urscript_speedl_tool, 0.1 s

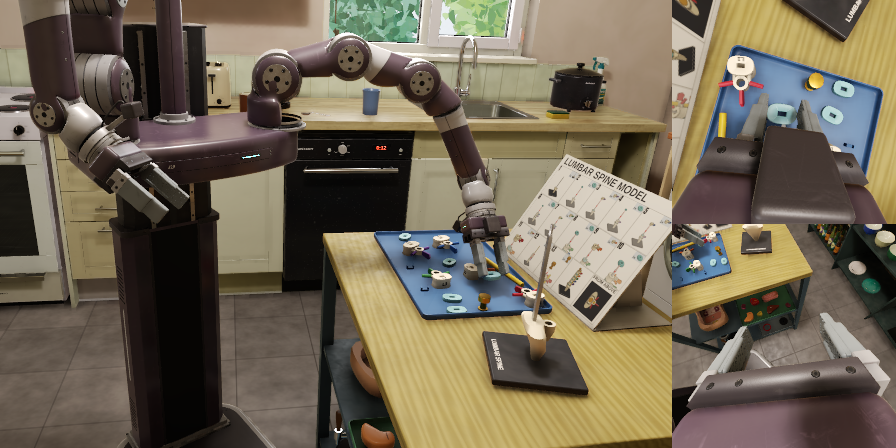R -256 324 883, 77 62 -14, -7 -13 -99, 94. L 382 561 1188, 17 78 -60, -96 0 -27, 43. Base. Camera 627, 2 36 93, 100 -4 0

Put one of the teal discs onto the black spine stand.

speedl(in_tool([0.000, 0.000, 0.000, 0.00, 0.00, 0.00]), a=5) # right
rq_move(0) # right
speedl(in_tool([0.116, -0.015, -0.057, 0.44, -0.01, -0.55]), a=5) # left
rq_move(165) # left
set_base([0.000, 0.000, 0.00])
